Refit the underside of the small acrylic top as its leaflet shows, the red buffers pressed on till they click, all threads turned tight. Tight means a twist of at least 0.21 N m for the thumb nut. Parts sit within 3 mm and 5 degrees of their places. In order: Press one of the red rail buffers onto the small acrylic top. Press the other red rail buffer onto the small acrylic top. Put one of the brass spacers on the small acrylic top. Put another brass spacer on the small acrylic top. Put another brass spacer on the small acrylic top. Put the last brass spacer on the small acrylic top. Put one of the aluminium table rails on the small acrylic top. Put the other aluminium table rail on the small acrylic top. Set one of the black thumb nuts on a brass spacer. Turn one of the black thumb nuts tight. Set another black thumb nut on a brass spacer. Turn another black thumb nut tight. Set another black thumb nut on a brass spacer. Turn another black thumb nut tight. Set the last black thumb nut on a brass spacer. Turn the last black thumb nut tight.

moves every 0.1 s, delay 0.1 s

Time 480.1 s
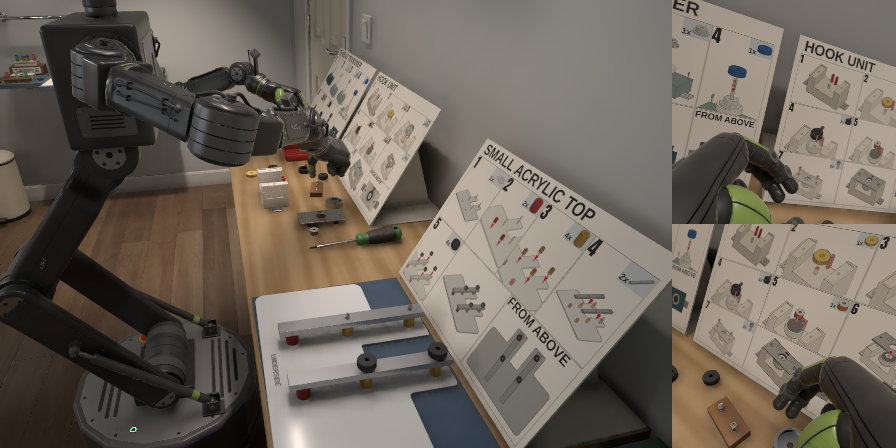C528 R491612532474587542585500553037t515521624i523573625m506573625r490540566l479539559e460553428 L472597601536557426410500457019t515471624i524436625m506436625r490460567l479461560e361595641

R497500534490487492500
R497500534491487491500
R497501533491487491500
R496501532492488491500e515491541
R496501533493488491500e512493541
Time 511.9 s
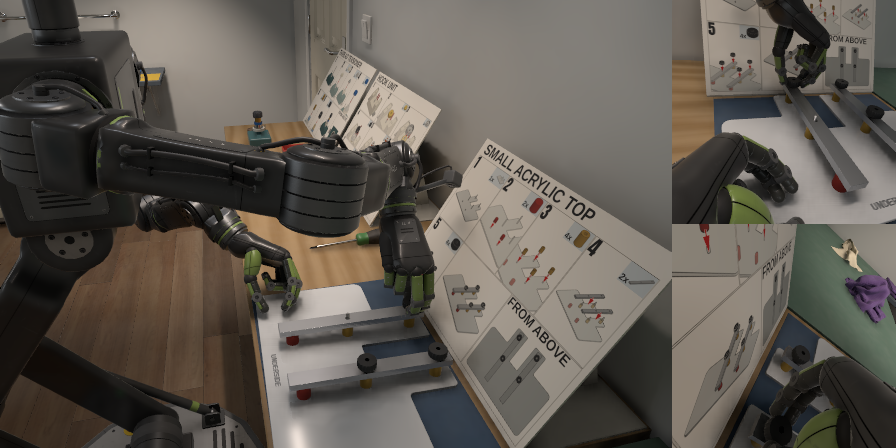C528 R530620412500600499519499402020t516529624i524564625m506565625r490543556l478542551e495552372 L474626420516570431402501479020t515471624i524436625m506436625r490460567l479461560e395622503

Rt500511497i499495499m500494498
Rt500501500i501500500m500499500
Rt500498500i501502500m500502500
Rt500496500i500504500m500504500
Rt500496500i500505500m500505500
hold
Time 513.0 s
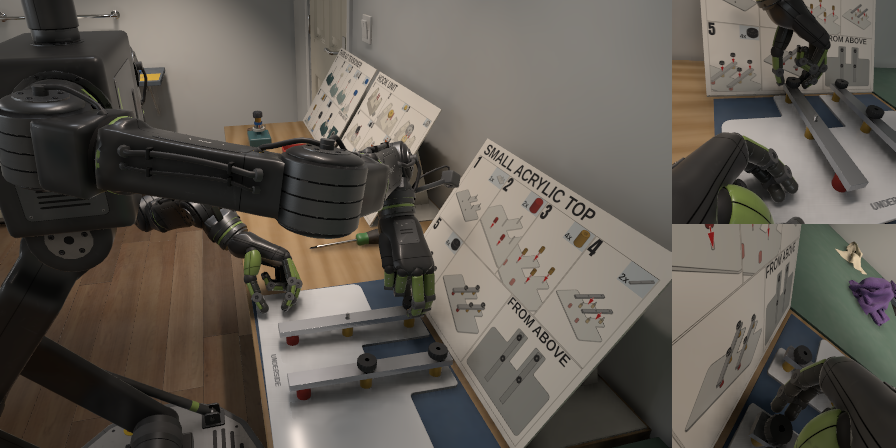C528 R530620412500600500525500403032t516524624i524570625m506571625r490540559l478540554e495552371 L474626420516570431402501479020t515471624i524436625m506436625r490460567l479461560e395622503

R499498500500447499500r500500502l500500503
R498498500500447499500r500500502l500500502
R499498500500447499500r500500502e483488459
R499498500500447499500r500500502
R499498500500447499500r500500502l501500501e477491459
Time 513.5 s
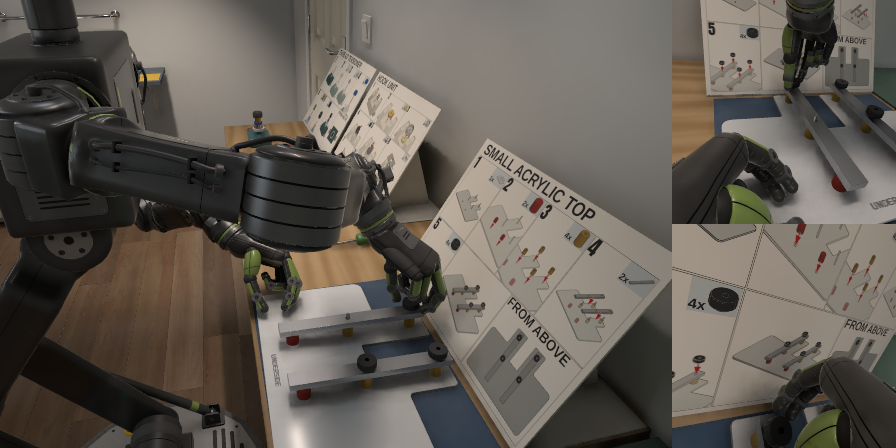C528 R530620412500600499594500465033t515523624i523571625m506571625r490540563l478540558e489545352 L474626420516570431402501479020t515471624i524436625m506435625r490460567l479461560e395622503

R499499500500448499500r500500502
R500499500500453499500e482487476
R500499500500457500500l500499501
R500498501501465500500e495482495
R501498500501475500500
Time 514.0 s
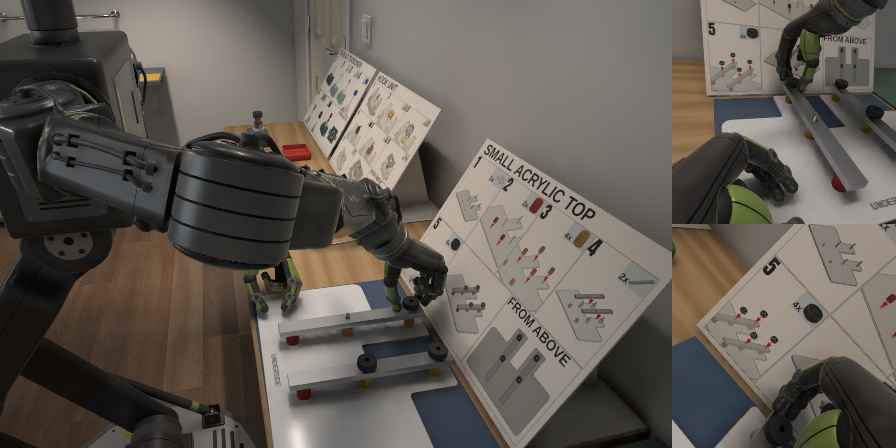C528 R529620412500600498584501554033t515523624i523571625m506571625r490540566l479540559e480539337 L474626420516570431402501479020t515471624i524436625m506435625r490460567l479461560e395622503

R502499500500479500500
R501499500500480500500
R501498500500480499500e499506498
R500499500500478499500
R500500499500476500500e497529493
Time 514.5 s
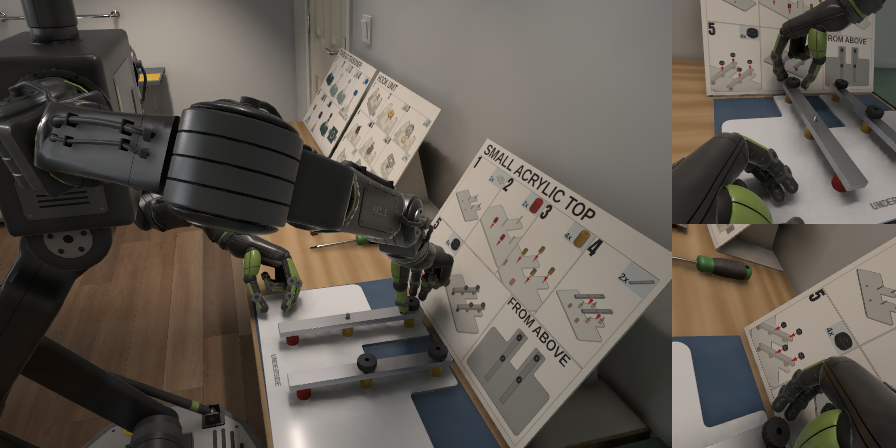C528 R529620412500600500554500584033t515523624i523571625m506571625r490540566l479539560e480534338 L474626420516570431402501479020t515471624i524436625m506435625r490460567l479461560e395621503

R500499500500474500500e498531496 Le500501500
R499500500500473500500e501530502
R500499501500467499500e506530510 Lm500496502
R500499500500456499500
R499500500500449500500
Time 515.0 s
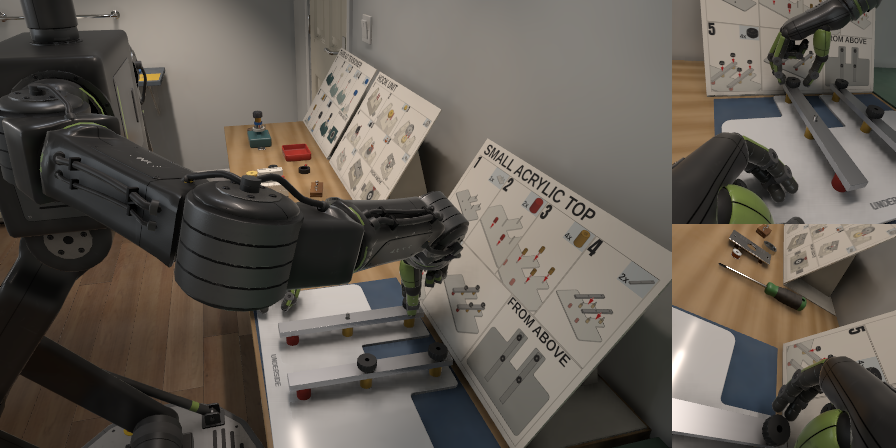C528 R530620412500600500505500600033t515523624i523571625m506571625r490540566l479539560e481550338 L474626420516570431402501479020t515471624i524436625m506435625r490460567l479461560e395621503

R500500501500447500500
R500501501500446499500
R499500501499446499500e522501553 Lm499496502
R499499501499461499500
R500498501499482499500
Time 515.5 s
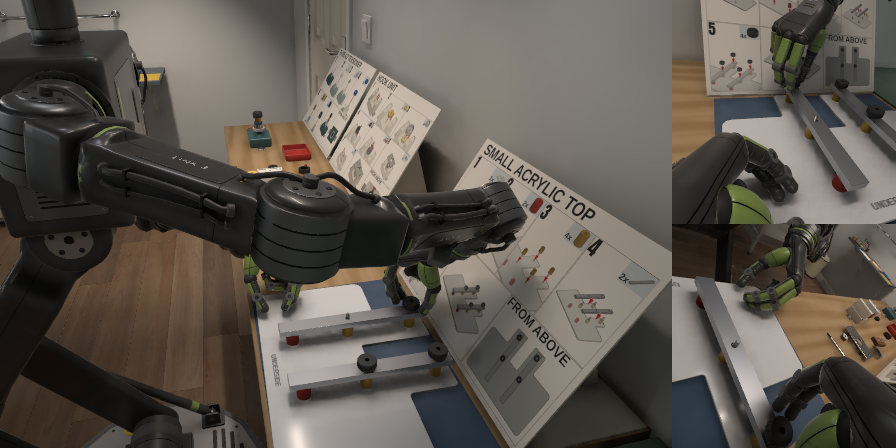C528 R529620411500600501419499559033t515523624i523571625m506571625r490540566l479539560e492556361 L474626420516570431402501479020t515471624i524436625m507436625r490460567l479461560e395621503

hold
hold
Rt500502500i500499500m500498500
Rt500505500i500495500m500495500 Lm499496502
Rt500505500m500495500
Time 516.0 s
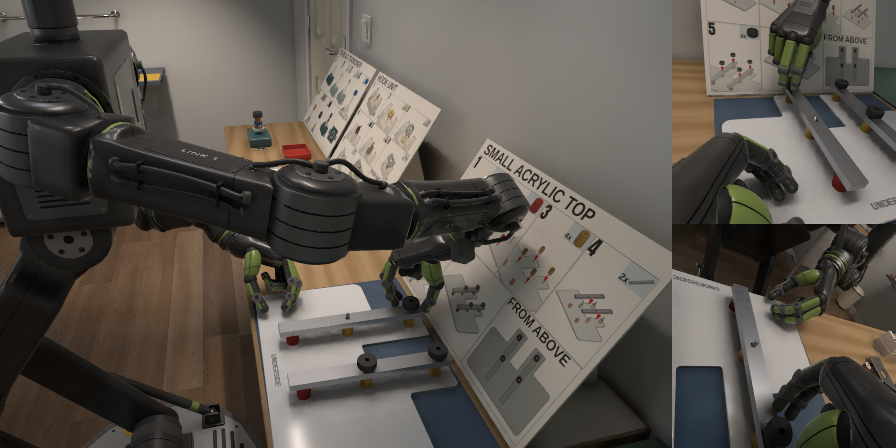C528 R530620411500600501411499546032t515523624i523570625m506570625r490540566l479539560e493555365 L474626420516570431402501479020t515471624i524436625m506436625r490460567l479461560e395621503

Rt500505500i500495500m500495500
R499499501500499500500t500501500i501500500m500499500
Rt501515496i499494498m500493497r500500499l500500498e502496502
Rt503528490i498488496m500487494r500500497l501500497
R499498500500514500500t503531487i498486495m500486493
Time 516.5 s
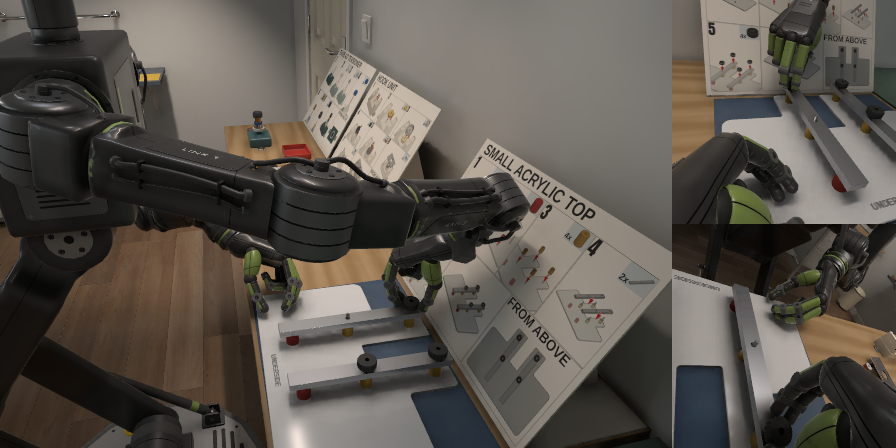C528 R530620411500600501411500545023t515528625i524565625m506565625r490540566l478539560e494555366 L474626420516570431402501479020t515471624i524436625m506436625r490460567l479461560e395622503

R499498500500536500500t503530488m499485494r500500497l501501497
R499497500500550500500t503528489m499486494r500500497e482497452
R499497501500553501500t503526490i498488496l501500498
R500497501500554500500t503524491m500487495r500500497l500500498
R500496501500554500500t502522492i498490497m500488495l500500498e475488460
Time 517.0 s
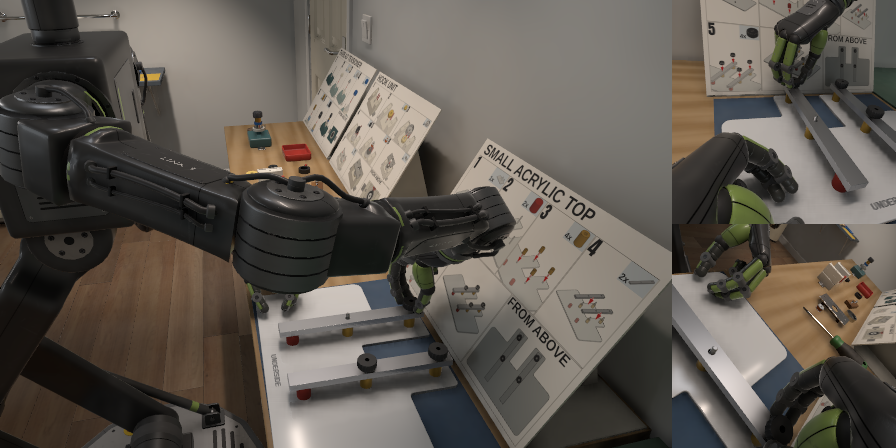C528 R529621411500600499456501590019t515530624i524564625m505565625r490540561l479540555e487554348 L474626420516570431402501479020t515471624i524436625m506436625r490460567l479461560e395622503

R500496501501548500500t502521493m500489496r500501497l500500498e481482471
R501497501501538499500t502519494i499491498l500501498e488480482
R501497501501532499500t502518494m500490496r500501498l500501498
R501497501501529500500t501517495i499492498m500491497
R500497501500528500500t501516495r499501499l500501499
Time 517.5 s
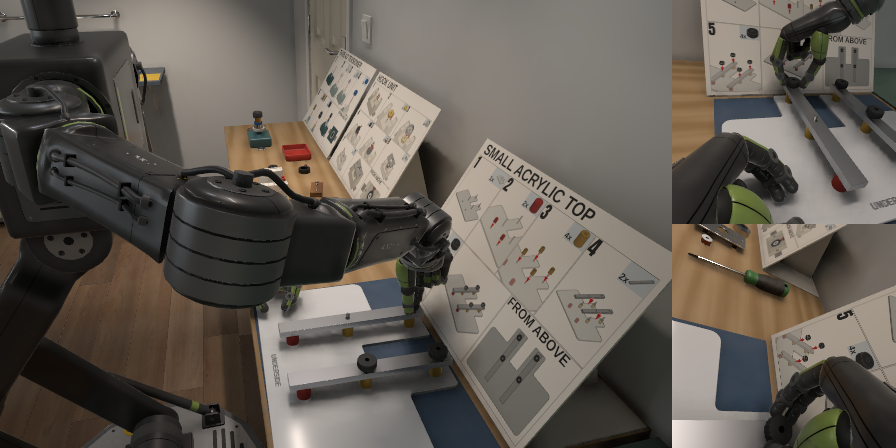C528 R529621412500600499535500594020t515530624i524564625m506565625r490541558l479541552e479546335 L474626420516570431402501479020t515471624i524436625m506435625r490460567l479461560e395622503

R500497501500528500500i498493498m500492497e497500496 Le499499500
R500498501500528500500t501515496r499501499
R501498501500529500500t501514496i499494498r500502499
R501498501500533500500
R501498501500539500500m500493497
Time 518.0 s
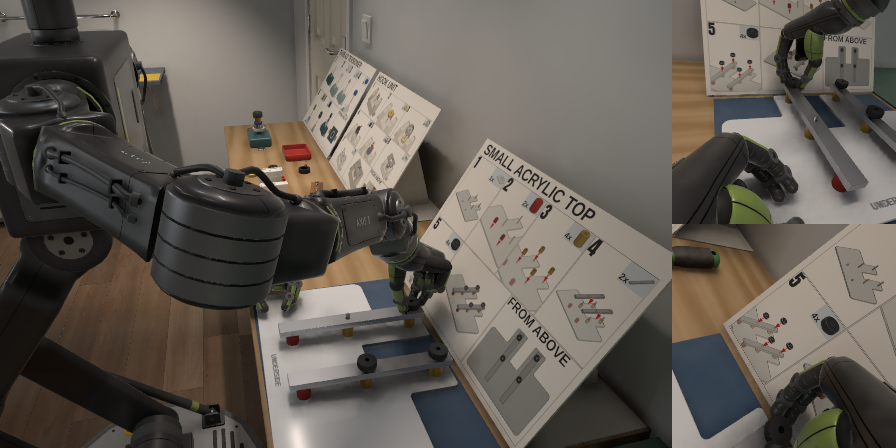C528 R529621412500600500577501563020t515529624i524564625m506565625r490542556l478541551e478546334 L474626420516570431402501479020t515471624i524436625m506435625r490460567l479461560e395622503

R501498501500544500500t502514496
R501498501500549500500e519509526
R501498501500552500500t502515495
R501498501500553501500
R501499501500554501500e521509543
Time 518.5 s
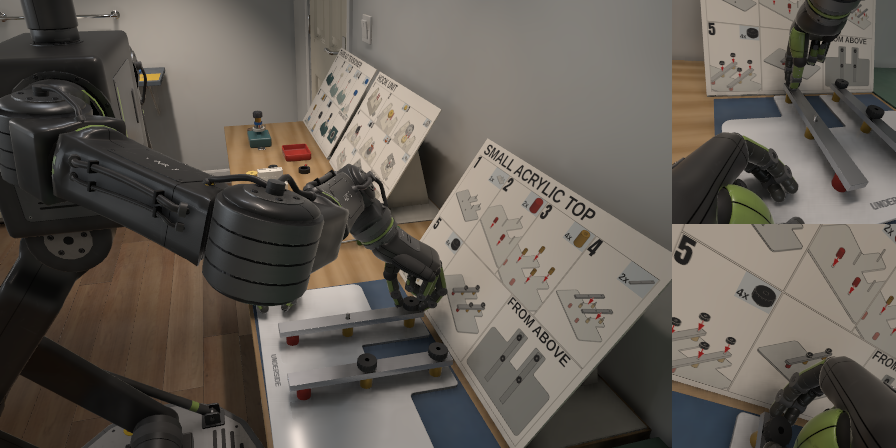C528 R530620412500600500599500483021t515529624i524563625m506565625r490543556l478542551e485552345 L474626420516570431402501479020t515471624i524436625m506435625r490460567l479461560e395622503

R500499500500554501500t502518495i499494498m499492497 Lm499497502
R500499500499554502500t503520494i498493498m499491497e514509542
R499499501499554502500t503521494e513497541
R499499501499543501500e511487534
R499499500500522501500t503519494
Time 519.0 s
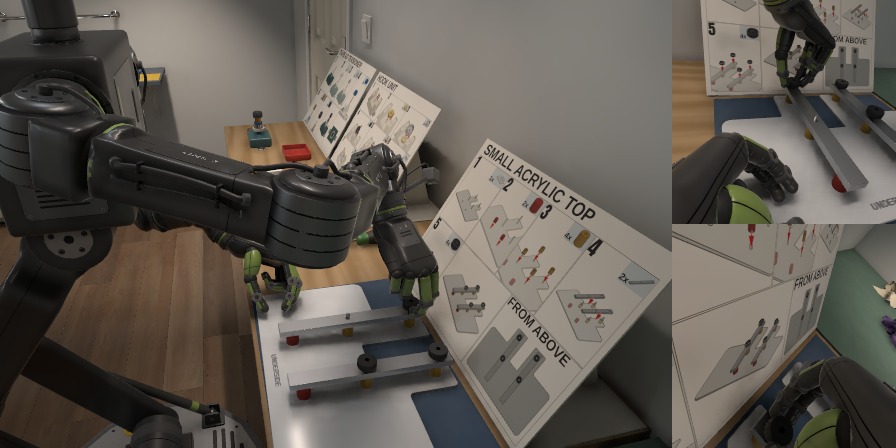C528 R530620412500600500538500408020t514529624i523563625m506564625r490543556l478542551e494556367 L474626420516570431402501479020t515471624i524436625m506436625r490460567l479461560e395621503

hold
Rt503517495
R499499500500500500500i499493498m500492497
Rt502516495
hold
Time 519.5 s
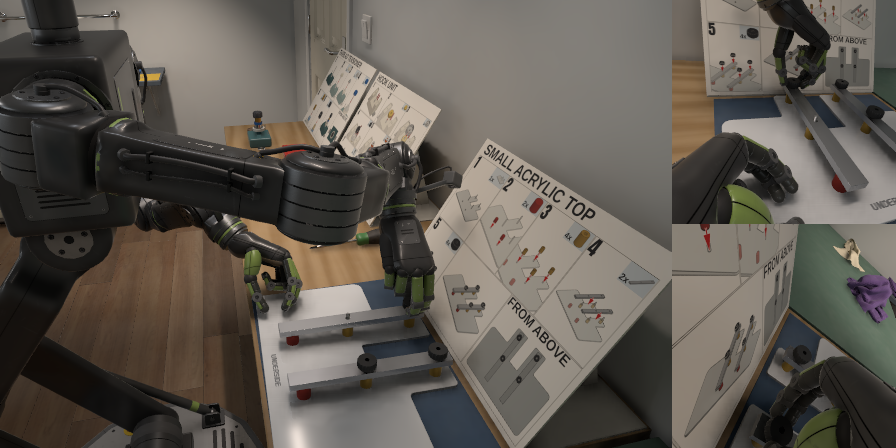C528 R530620412500600500519500402020t515529624i523564625m506565625r490543556l478542551e495554371 L474626420516570431402501479019t515471624i524436625m506436625r490460567l479461560e395622503

hold
Lm500496502
R498498500
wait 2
Rt501513497i499495499m500494498
Rt500505499i500498499m500498499 Lm499495502
Rt500499500i500501500m500501500
Rt500497500i500503500m500503500
Rt500495500i500505500m500505500
hold
Rr500499502l500499501
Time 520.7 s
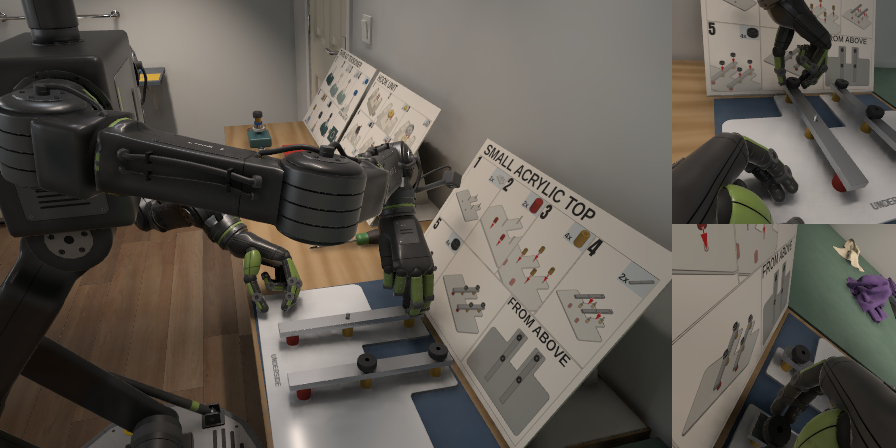C528 R530620412500600500519500402028t515525625i524568625m506569625r490543556l478542551e495554371 L474626420516570431402501479020t515471624i524436625m507435625r490460567l479461560e395622503

Rr500497503
R500499501500498500500i500501500r500498506l501498505 Lm499496502
R500499501500480500500r500500505l501499504
R499498501500459499500m501500500r500500504e495487474
R498498500500449499500l500500502
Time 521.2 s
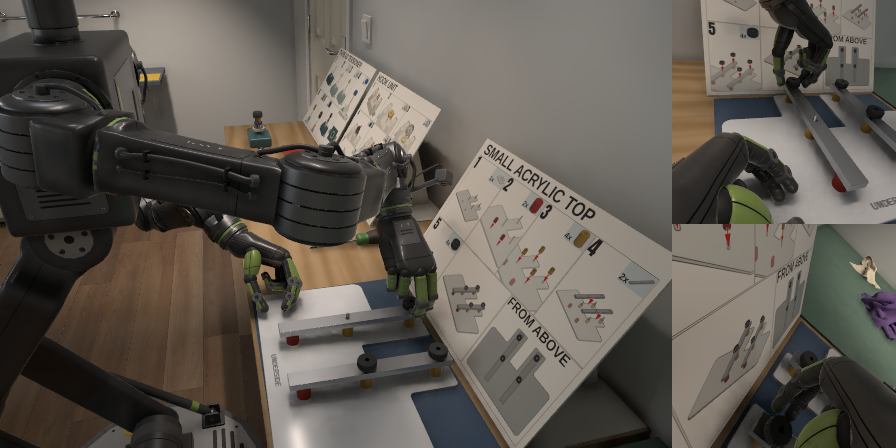C528 R530620412499600500539500408032t515523625i524570625m506570625r490541562l479540556e495553369 L474626420516570431402501479020t515471624i524436625m506436625r490460567l479461560e395622503

R498498500500447499500r500500502e488486461
R499499500500446499500r500500502l500500502
R499498500500446499500r500500502e481488459
R499499500500447499500l500500502
R499498500500447499500r500499501
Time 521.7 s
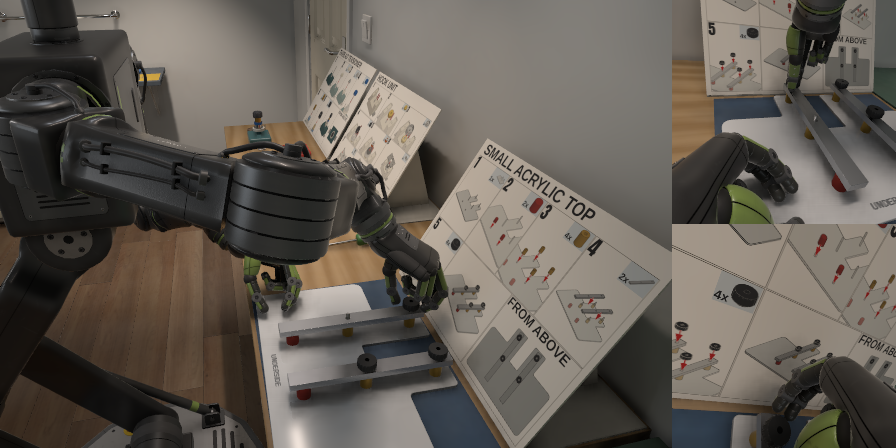C528 R530620412499600499599500485032t515523625i524570625m507570625r490541565l478540558e488546349 L474626420516570431402501479020t515471624i524436625m506435625r490460567l479461560e395621503

R499498500500452499500r500499501e480491470 Lm498496501
R500499500501456499500l501500501e486484482 Le499500500
R501499500501461500500
R501499500501470500500 Lm499497502
R501498501501476500500e501486503
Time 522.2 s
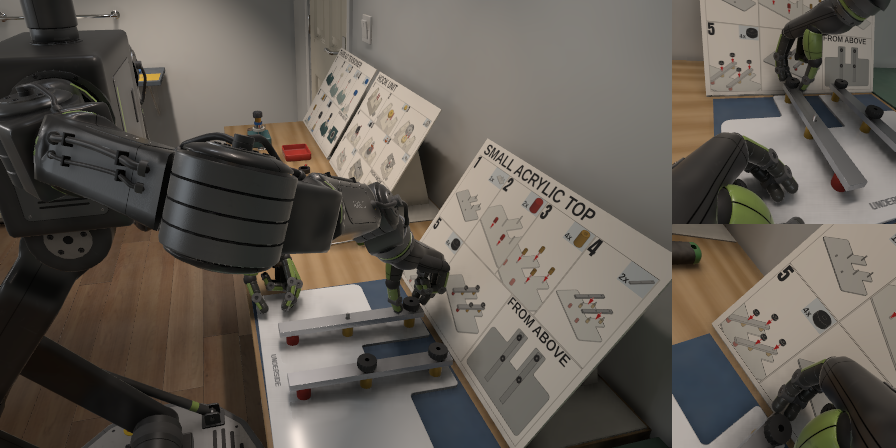C528 R529620412500600499578501563032t515523625i524570625m507570625r490540566l479539560e479539336 L474626420516570431402501479020t515471624i524436625m506435625r490460567l479461560e394621503

R500499501500479500500 Lm500497502
R501498500500479499500e500499500
R501499500500478499500e499515497 Lm500497502
R500500499499475500500e498526495
R499500500500473500500
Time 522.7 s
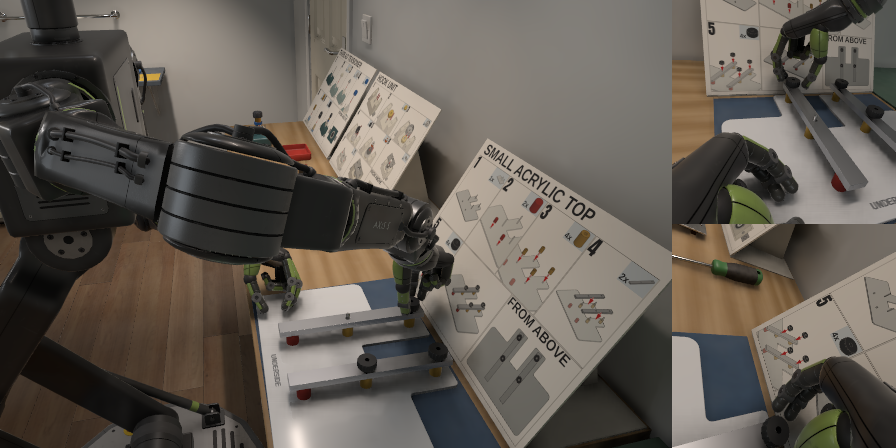C528 R529620412500600500546500589032t515523625i524570625m507570625r490540566l479539560e479538336 L474626420516570431402501479020t515471624i524436625m506435625r490460567l479461560e394621503

R499499500500473500500e500526501
R499498501500468499500e504531508
R499500500500458499500
R500500500500450499500 Lm499497502
R500500501500447500500
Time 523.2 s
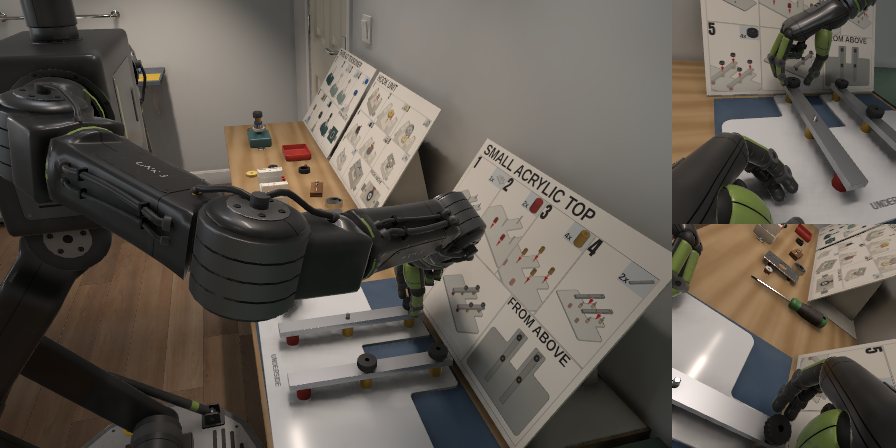C528 R529620411500600500481500598032t515523625i524570625m507570625r490540566l479539560e482552340 L474626420516570431402501479020t515471624i524436625m506435625r490460567l479461560e394621503

R500500502500446500500
R499500502499446499500
R499499501499456499500e517496543
R500498500499478499500
R500498500499494499500
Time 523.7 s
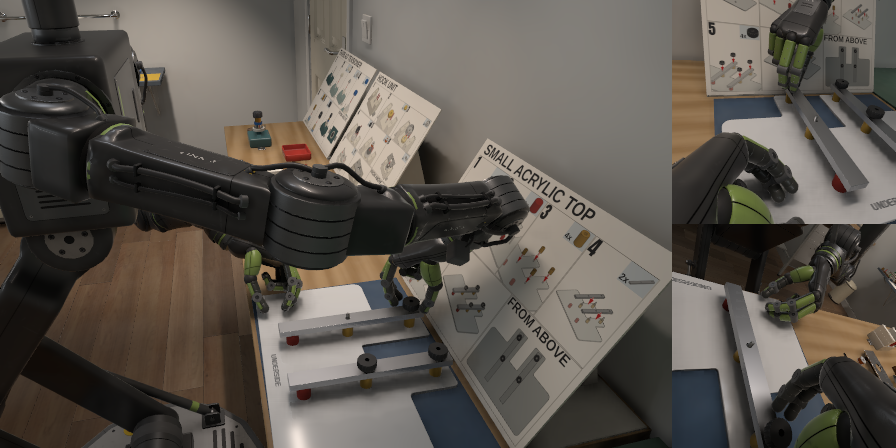C528 R529620411500600501412499547032t515523625i524570625m507570625r490540566l479539560e493556364 L474626420516570431402501479019t515471624i524436625m506436625r490460567l479461560e394622503

R500499500499499500500
R500499500
hold
Rt500506500i500496500m500495500
hold
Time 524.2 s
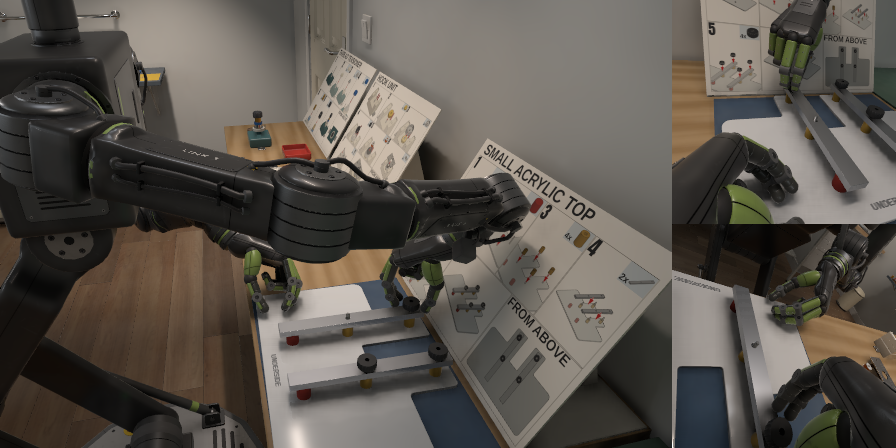C528 R530620411499600501411499545032t515523625i524570625m507570625r490540566l479539560e494555366 L474626420516570431402501479020t515471624i524436625m506436625r490460567l479461560e395622503

R499499501t500506500i500496500m500495500
Rt500500499i500496500m500496500
Rt500507498i500499500m500497499
Rt502521493i499492498m499491496r500501498l500500498
Rt503534487i498487495m499485493r500500497
Rt504533486i498487495m499484492l500500497
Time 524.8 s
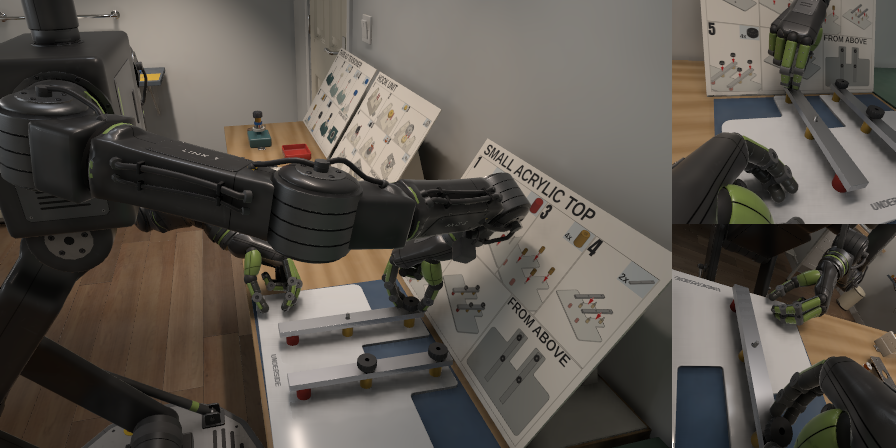C528 R530620411500600500411500545020t515529624i524563625m506565625r490540565l479539559e494555366 L474626420516570431402501479019t515471624i524436625m506436625r490460567l479461560e395622503

R498498501500510500500t503531488i498488496m499484493r500500497
R498498501500531500500t503529489i498489497m499485494r500500497l501501498 Lm499496503
R499498501500547500500t502526491i498491497m500487495r500500497l501501498e482498454
R499498500500553500500t501518495i499495499m500491497r500500497l501501498
R499498501500554500500t501517495m500491497l500500498
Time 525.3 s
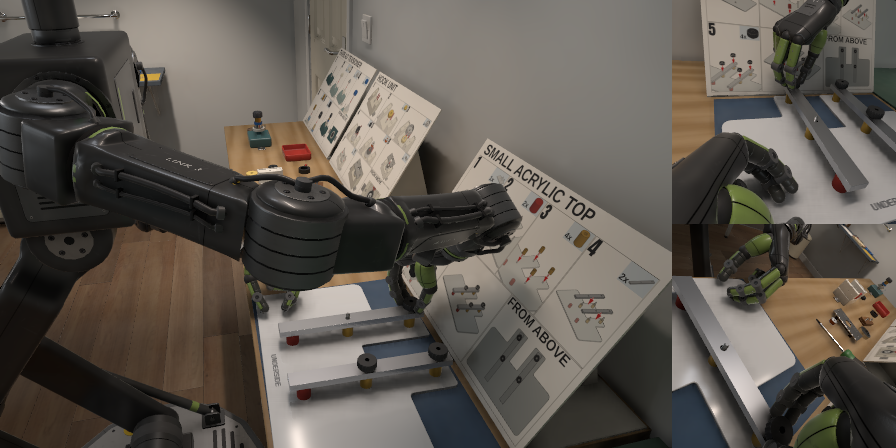C528 R529620411500600499444501583019t515530624i523563625m506565625r490540561l479540555e490555354 L474626420516570431402501479019t515471624i524436625m506436626r490460567l479461560e395622503

R500498501501554500500t501516495i499494498r500501497l500500498e475489459 Lm499496502
R500498501501549500500l500500498e481481470
R500498501501539500500t500512496i499495498m500492497l500500498
R501498501500532500500t500514496m500491496r499501498l500501498 Lm499496501
R501498501500530500500t500512497i499496499m500492497
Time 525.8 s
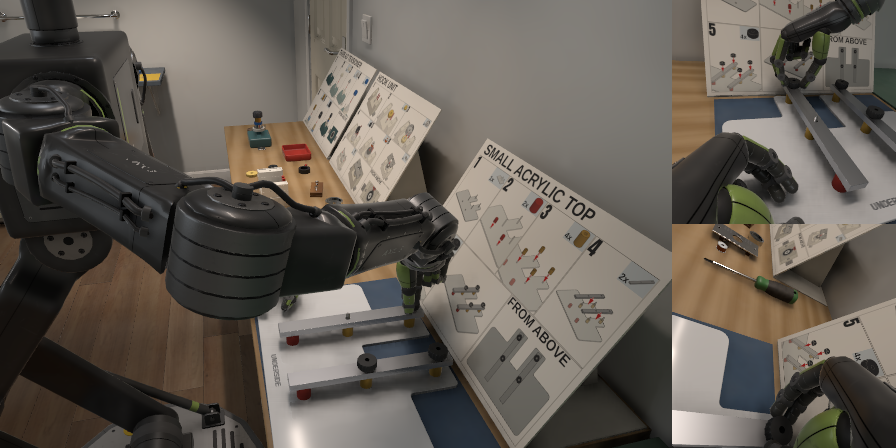C528 R529620412500600500528500596020t515530624i524564625m506566626r490541557l479540552e479549336 L474626420516570431402501479020t515471624i524436625m506436626r490460567l479461560e395622503

R501498501500528500500t500513496i499495498r499501499l500501499
R501498500501527500500t500516495i499494498m500491496r500502499e499488498 Lm500496501
R500498500500527500500t500513496i499495499m500492497
R500498501500527500500t500514496i499494499m500491497
R501499501500532500500t500514496m499490496 Lm499497502
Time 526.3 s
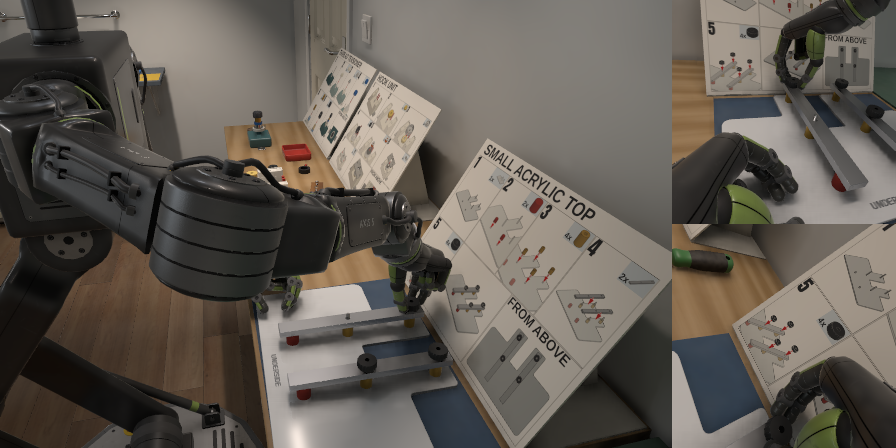C528 R529620412500600500572500570020t515530624i524564625m507566626r490543556l478542551e478544334 L474626420516570431402501479020t515471624i524436625m507435625r490460567l479461560e395622503

R501498500500538500500
R501498501500542500500m499491496
R501499501500547501500t500513496m500491497e518508524
R501499500500552501500t500514496
R501499500500554500500t500516495i499494498m500491497e523509538
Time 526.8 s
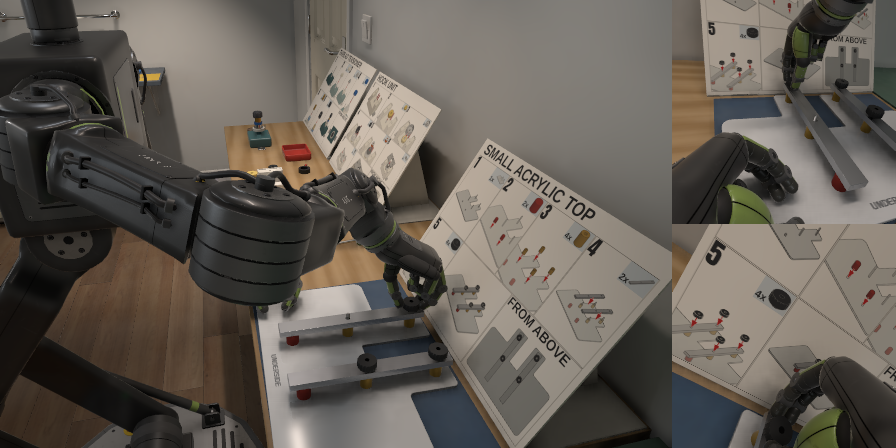C528 R529620412499600500600501500020t515529624i524564625m506565625r490543556l478542551e482549340 L474626420516570431402501479020t515471624i524436625m506435625r490460567l479461560e395622503

R500500500500554501500t501518494m500490496 Lm499497502
R500500500499554501500t501519494i499494498
R500500499499553502500e515509542
R499500499500553502500e513497539
R498500500499548501500e511489536 Lm499497502
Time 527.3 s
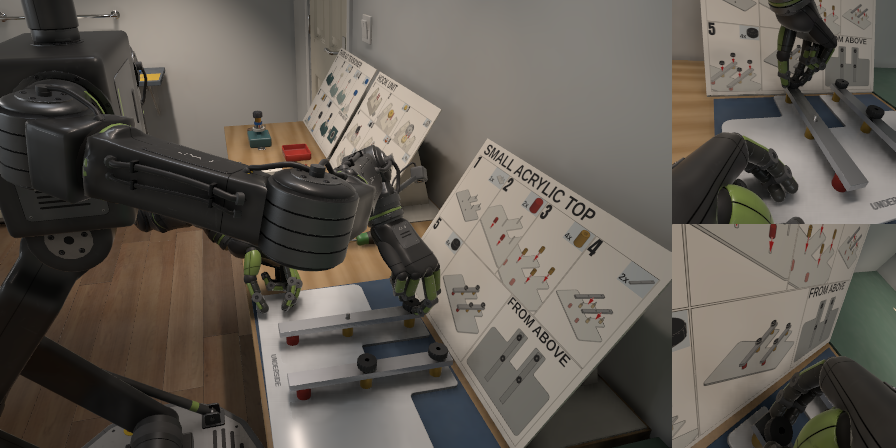C528 R530620412500600501553501415020t515529624i524563625m507565625r490543556l478542551e492555362 L474626420516570431402501479020t515471624i524436625m506435625r490460567l479461560e395622503

R498500500499529501500 Lm499497502
R498500500500510501500e502496507
Rt501519494i499493498m499490496
hold
Rt500514496i499495498m499493497
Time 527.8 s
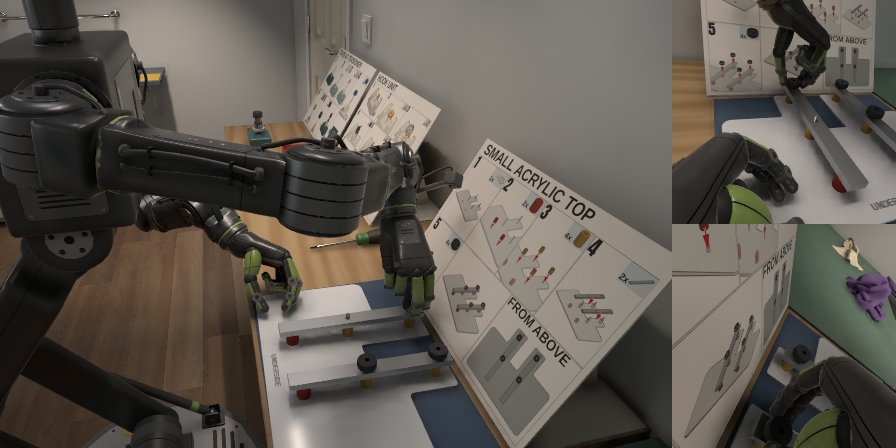C528 R530620412500600500518500402020t515529624i524563625m507565625r490543556l478542551e495552372 L474626420516570431402501479020t515471624i524436625m506436625r490460567l479461560e395622503

Rt500504499i500499499m500498499
Rt500499500i500501500m501501500
Rt500496500i500503500m501503500
Rt500496500i500505500m500504500
hold
Rt500498500m500502500
Rt500498500i500501501m500501500r500498504l500498504
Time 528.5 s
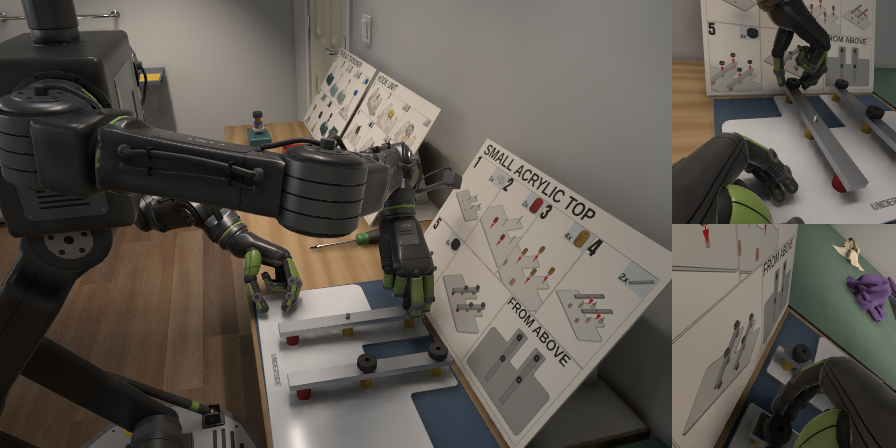C528 R530620412499600500519500402030t515525624i524569624m507570625r490543556l478542551e495552372 L474626420516570431402501479020t515471624i524436625m506436625r490460567l479461560e395622503

R500498500500495499500l500499503
R500498501500475499500r500498507l501498506
R499498501500456499500i500501500r500500504
R498497500500448499500r500500503l500500503e491486465
R499498500500447499500r500500502l500500502
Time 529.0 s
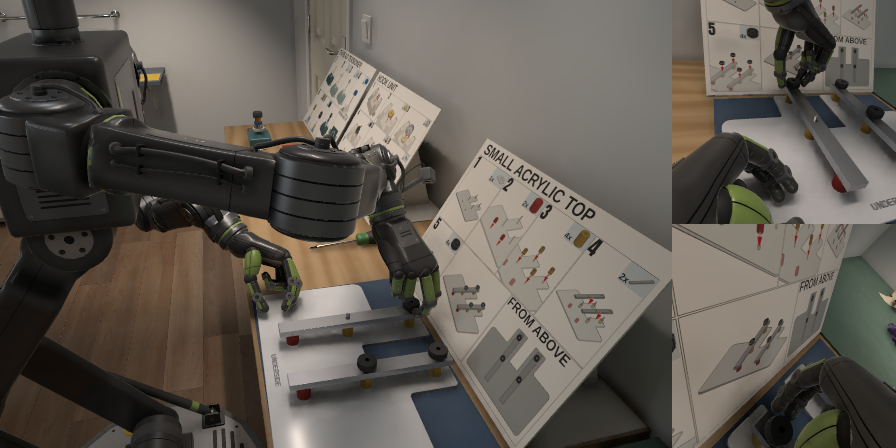C528 R530620412500600500560500420032t515523624i524570625m507570625r490541562l479539557e494550365 L474626420516570431402501479020t515471624i524436625m506436625r490460567l479461560e395622503

R499498500500446499500r500500502l500500502e484487460
R499498500500446499500r500500502 Lm500496502
R499498500500447499500r500500502e478491460
R499499500500448499500
R500498500501452499500r500499501e481489474 Le500500500
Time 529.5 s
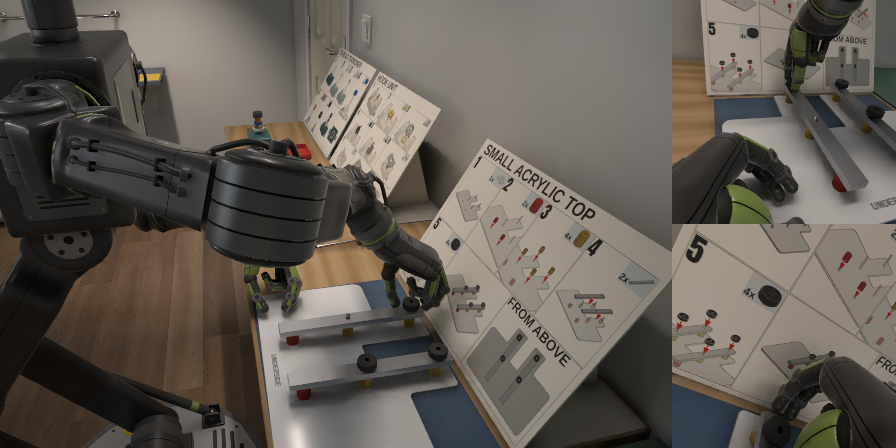C528 R529620412499600499600501509032t515523624i524570625m507570625r490541565l478539559e485543344 L474626420516570431402501479020t515471624i524436625m507436625r490460567l479461560e395622503

R500499500501456500500e488481485
R500499500500463499500
R501498500501473499500
R501499500501479500500 Lm499497501
R501498500500480500500
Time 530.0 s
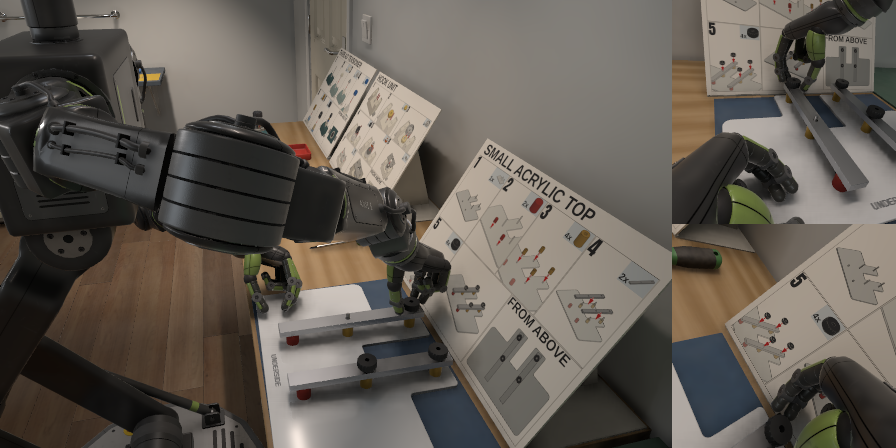C528 R529620412500600500571500571032t515523624i524570625m507570625r490540566l478539559e480536337 L474626420516570431402501479020t515471624i524436625m507435625r490460567l479461560e394621503

R501499500499480500500e501497502
R501499501500479499500
R499500500500477500500e497526493
R499498500500475500500e498531494
R499499500500474500500e500530499 Le500500500
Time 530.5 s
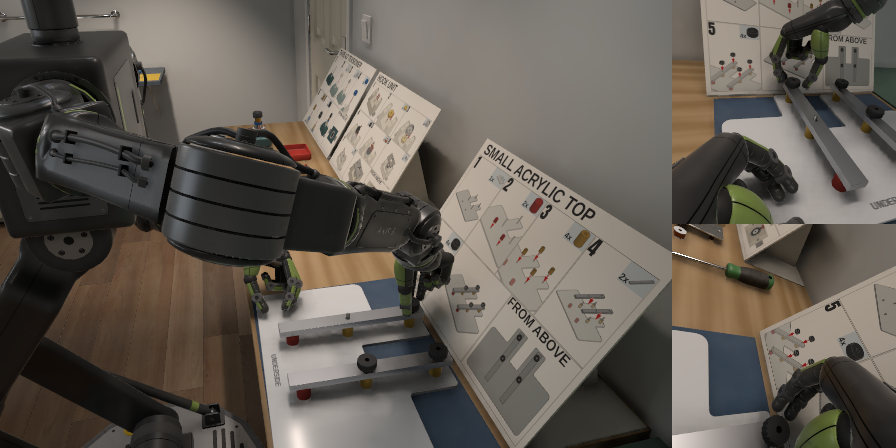C528 R529620411500600500537500593032t515523624i524570625m507570625r490540566l478539559e480538337 L474626420516570431402501479020t515471624i524436625m507435625r490460567l479461560e395622503

R500499500500470499500e504527506 Lm498497502
R500500500500461499500
R499500501500453499500
R500500502500449499500
R500500501499447500500
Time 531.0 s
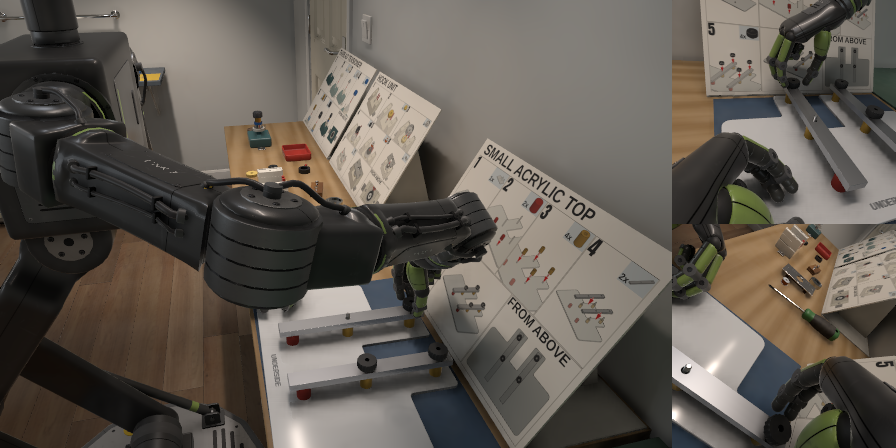C528 R529620411501600500467500595032t515523624i524570625m507570625r490540566l478539559e484552343 L474626420516570431402501479020t515471624i524436625m506435625r490460567l479461560e395622503

R499500501499446500500e524503553 Lm500497502
R499500501499451499500
R500499501499470499500
hold
hold
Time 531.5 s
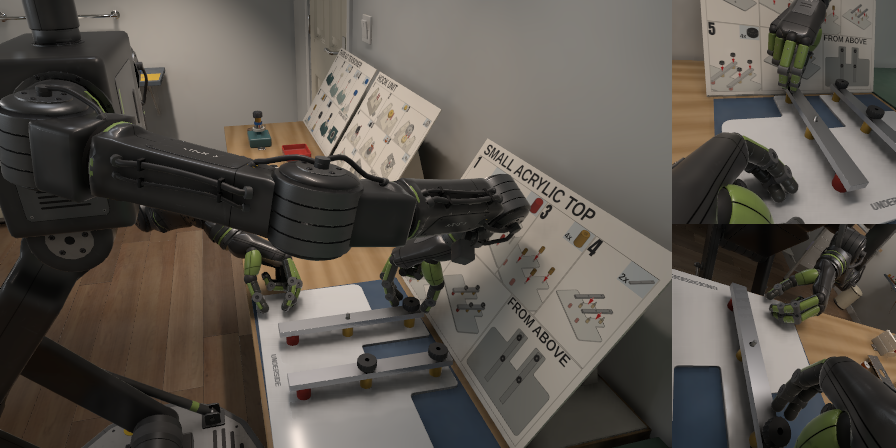C528 R530620411499600501411499546032t515523624i524570625m507570625r490540566l478539559e494555365 L474626420516570431402501479020t515471624i524436625m506436625r490460567l479461560e395622503

hold
Rt500505500i500495500m499495500
hold
hold
Rt500504500i499496500m500496500
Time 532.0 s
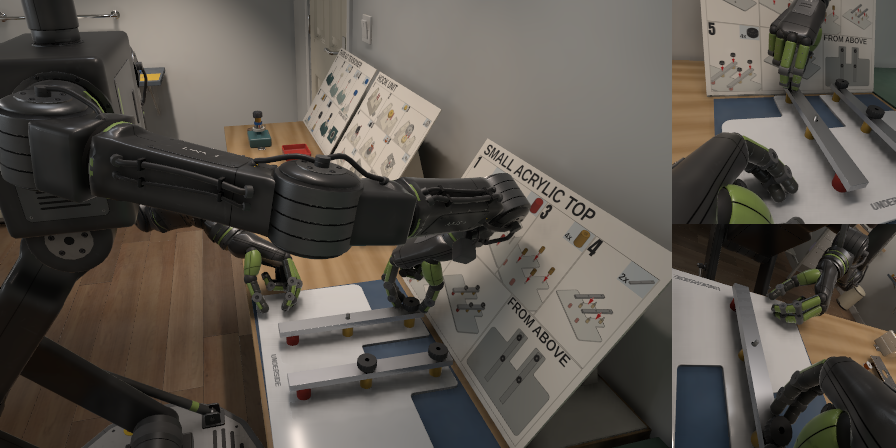C528 R530620411500600500411500545025t515527624i524566625m506566625r490540566l478539559e494554366 L474626420516570431402501479020t515471624i524436625m506436625r490460567l479461560e395622503

Rt500509498i499496499m500496499
Rt502524492i498489497m500489496r500500497l501500498
R499499500500505500500t504536484i498483494m499483492
R499499500500524500500t503532487i498486495m499485493r500500497l501500497
R499498501500544500500t502524491i498489496m500486494r500500497e486497458
R499497501500552500500t501518494i498492497m501489496r500500497l501500498
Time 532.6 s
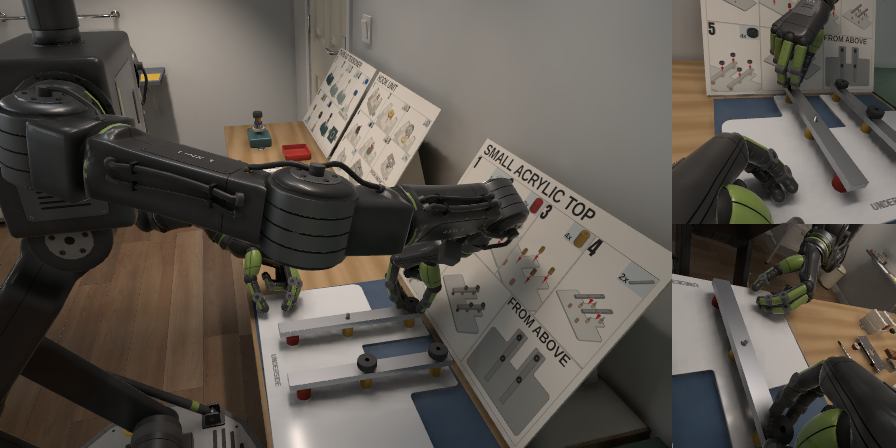C528 R530621411500600500425500566019t516531624i524563625m505565625r490540563l479539557e492555361 L474626420516570431402501479020t515471624i524436625m506436625r490460567l479461560e395622503

R500497500501554500500t501519494r500500497l500500498
R500497500501554500500r500500497l500500498e475491457
R501497501500551500500e479482467 Lm499497502
R501497501500542500500t501518494m499488495r500501497l500501498
R501497500501533499500l500501498e491484487
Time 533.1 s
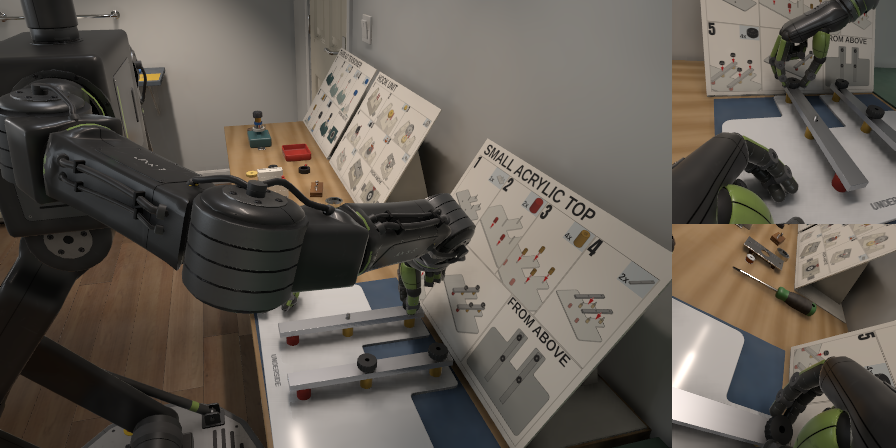C528 R529621411499600499512501599020t516530624i524564625m507566625r490540559l479539554e481550339 L474626420516570431402501479020t515471624i524436625m506435625r490460567l479461560e395621503

R501498500500529499500t501517495i499491498 Lm499497502
R501497500500528499500r499501499l500501499
R501497500500527500500t500518494l500501499
R501498500500526500500e497502497 Lm499497502e499501500
R501498500500526500500t500516495i498492498m499490496r500502499l500501499
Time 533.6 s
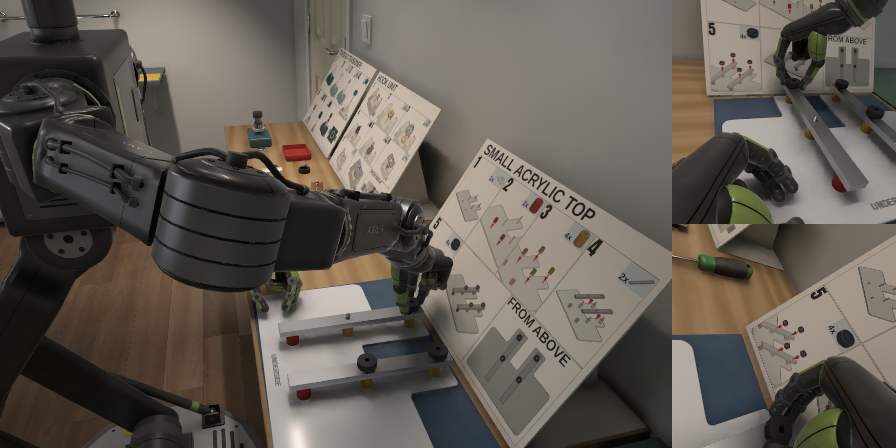C528 R529621412499600500561500579020t516530624i525563625m506565625r490541557l478541551e478542334 L474626420516570431402501479020t515471624i524436625m506436626r490460567l479461560e395621503

R501498500500529500500t500515496i498493498
R501498500500535500500t500514496
R501498500500540500500t500513496i498493498m500491497
R501498500500544500500e515509520
R501499500500550500500t499511497i499495498m500493497
